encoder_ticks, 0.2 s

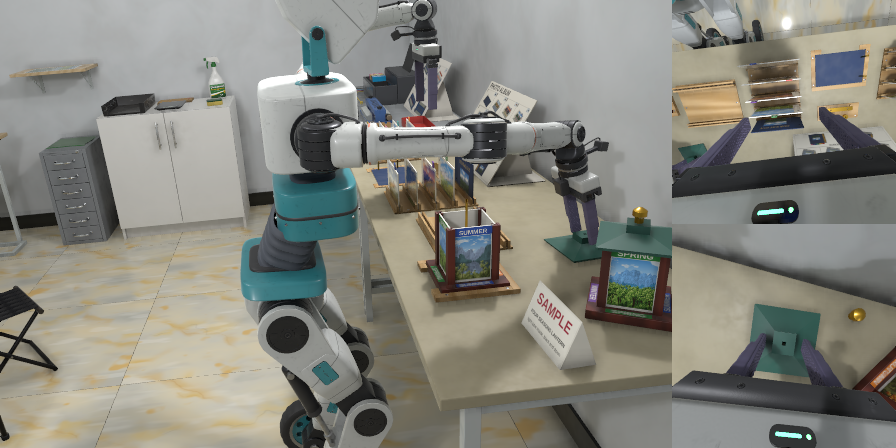R joints 89 13 -102 50 -91 67 35, 673 -131 36, 26 2 -97, 6 -100 0, 66. L joints -29 124 46 96 121 -98 29, 420 360 292, 0 0 -100, 0 100 0, 128. Torso joints 327. Base. Camera -44 -1366 634, 9 92 -37, 99 -13 -7
3062,2199,882,2613,1014,2814,2442,66,1715,3462,2572,3135,3421,938,2381,128,327,0,0,2048

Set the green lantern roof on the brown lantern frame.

3059,2197,881,2611,1012,2810,2442,66,1715,3462,2572,3135,3421,938,2381,128,327,0,0,2048
